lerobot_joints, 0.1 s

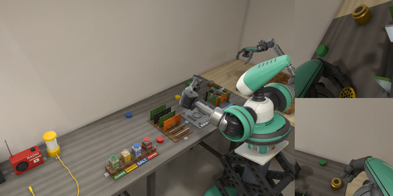R joints -10 85 67 110 106 -81 33, 446 -358 301, 14 45 -88, 99 -5 13, 60, tips 16 9 125, 24 84 125, 6 84 125, -10 41 66, -22 39 59. L joints 112 16 -103 79 86 -47 25, 609 -80 29, 1 0 -100, -73 69 0, 28, tips 15 -24 124, 24 -67 126, 6 -67 125, -10 -40 64, -21 -39 58. Torso joints 167. Base. Camera -500 1246 1130, 66 -51 -56, -61 -79 0
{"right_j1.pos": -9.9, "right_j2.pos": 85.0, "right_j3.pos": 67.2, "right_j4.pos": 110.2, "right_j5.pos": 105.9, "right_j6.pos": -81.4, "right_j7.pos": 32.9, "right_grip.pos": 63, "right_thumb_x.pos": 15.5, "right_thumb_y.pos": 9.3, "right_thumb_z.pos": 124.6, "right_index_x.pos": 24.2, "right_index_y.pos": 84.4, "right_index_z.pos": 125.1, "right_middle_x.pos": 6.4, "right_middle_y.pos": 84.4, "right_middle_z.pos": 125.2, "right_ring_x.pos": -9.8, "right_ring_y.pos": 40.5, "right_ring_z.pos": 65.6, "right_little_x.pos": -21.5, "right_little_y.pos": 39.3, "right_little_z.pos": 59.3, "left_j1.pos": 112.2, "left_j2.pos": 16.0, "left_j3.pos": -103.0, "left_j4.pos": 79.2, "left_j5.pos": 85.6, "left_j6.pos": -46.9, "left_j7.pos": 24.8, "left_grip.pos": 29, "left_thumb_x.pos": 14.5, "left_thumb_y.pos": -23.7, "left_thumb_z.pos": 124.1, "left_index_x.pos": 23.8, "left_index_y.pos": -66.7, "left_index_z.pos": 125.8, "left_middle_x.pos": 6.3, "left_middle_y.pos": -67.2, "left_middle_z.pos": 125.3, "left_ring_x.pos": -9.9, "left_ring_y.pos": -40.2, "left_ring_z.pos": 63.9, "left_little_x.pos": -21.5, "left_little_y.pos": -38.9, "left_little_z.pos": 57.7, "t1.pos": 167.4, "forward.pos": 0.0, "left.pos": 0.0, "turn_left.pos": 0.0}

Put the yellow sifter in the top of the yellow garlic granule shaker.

{"right_j1.pos": -9.9, "right_j2.pos": 85.0, "right_j3.pos": 67.2, "right_j4.pos": 110.3, "right_j5.pos": 105.9, "right_j6.pos": -81.4, "right_j7.pos": 33.0, "right_grip.pos": 63, "right_thumb_x.pos": 15.1, "right_thumb_y.pos": 8.6, "right_thumb_z.pos": 124.6, "right_index_x.pos": 24.2, "right_index_y.pos": 83.8, "right_index_z.pos": 125.1, "right_middle_x.pos": 6.4, "right_middle_y.pos": 84.3, "right_middle_z.pos": 124.9, "right_ring_x.pos": -9.9, "right_ring_y.pos": 40.5, "right_ring_z.pos": 65.7, "right_little_x.pos": -20.7, "right_little_y.pos": 39.4, "right_little_z.pos": 59.5, "left_j1.pos": 115.8, "left_j2.pos": 20.5, "left_j3.pos": -101.3, "left_j4.pos": 83.8, "left_j5.pos": 87.0, "left_j6.pos": -50.4, "left_j7.pos": 26.0, "left_grip.pos": 13, "left_thumb_x.pos": 17.2, "left_thumb_y.pos": -43.8, "left_thumb_z.pos": 118.9, "left_index_x.pos": 22.4, "left_index_y.pos": -55.6, "left_index_z.pos": 122.4, "left_middle_x.pos": 5.8, "left_middle_y.pos": -57.2, "left_middle_z.pos": 121.8, "left_ring_x.pos": -9.9, "left_ring_y.pos": -40.2, "left_ring_z.pos": 61.0, "left_little_x.pos": -20.3, "left_little_y.pos": -39.3, "left_little_z.pos": 55.3, "t1.pos": 167.7, "forward.pos": 0.2, "left.pos": 0.0, "turn_left.pos": 0.0}
